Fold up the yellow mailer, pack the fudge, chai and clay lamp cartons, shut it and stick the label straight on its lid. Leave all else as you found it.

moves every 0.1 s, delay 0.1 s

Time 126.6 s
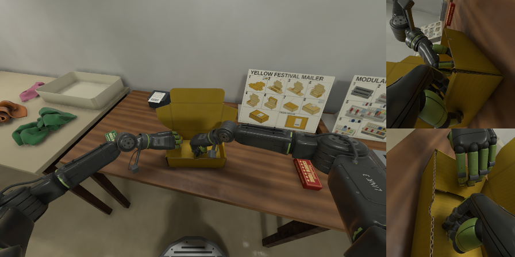C545 R504641352499600501410498543000t511541619i522547624m502547624r488551622l472553609e589574304 L475631356525576560403521513033t515483625i521436625m504435625r487439622l473437609e390595278 E500545

hold
L501502501501501500500t500492499i499505499m500501500
L500503502502501500500t500487498i499507498m500502499
L499504503502501499500t501486498
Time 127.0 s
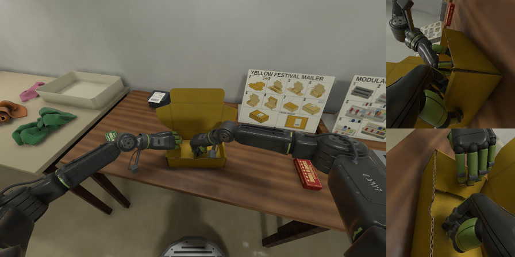C545 R504641352499600501410498543000t511541620i522547624m502548624r488551622l472553609e589574304 L475631356525575561403521514029t515481624i521438625m504437625r487441622l473439609e391595278 E500545

L499504503502501499500t501485497i500510498m500505499r500504500l500504500
L499504503502501499500t501488498i500510498
L499505503502501499500m500504500r500504500l500504500
Rt499499500 L500505503502501499500t501490499i500509498m500504500r500503500l500503500
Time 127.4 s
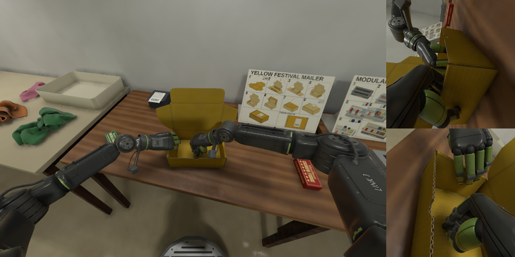C545 R504641352499600502410498544000t511541620i522547624m502548624r488551622l472553609e589574304 L474633357527573563404522516017t515475623i521444624m504442624r487445622l473443609e391597277 E500545

L500506503t501490498r500503500l500503500
L499507503501500499500
L498508503501500499500t501491498i499509497
L497509503501501500500r501503499
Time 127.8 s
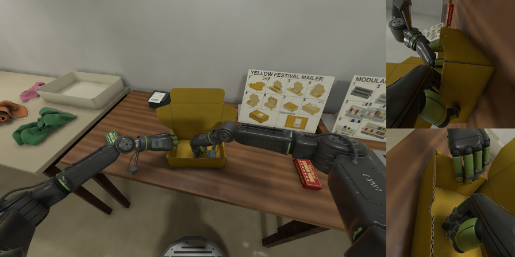C545 R504641352499600502410498544000t511541619i522547624m502548624r488551622l472553609e589574305 L474633358528571565404523517015t515473623i521443625m504444624r487447622l473446609e391598276 E500545

L497509503m500502500
Ri499500500 L495511503
L494513503
L494515503
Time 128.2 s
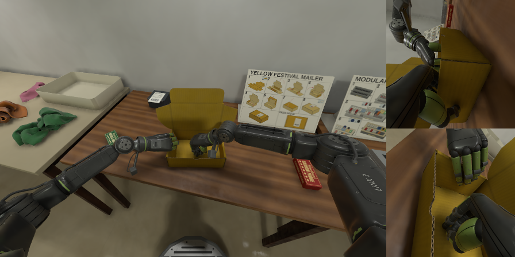C545 R504641352499600502410498543000t511541619i522548625m502548624r487551622l472553609e589574305 L473634358529570565404523518015t514472623i521441626m504443625r488446622l473446609e391599276 E500545

Rt499500500 L494517502
L494519502
Rm498505503 L494520501
L494519501498498503500
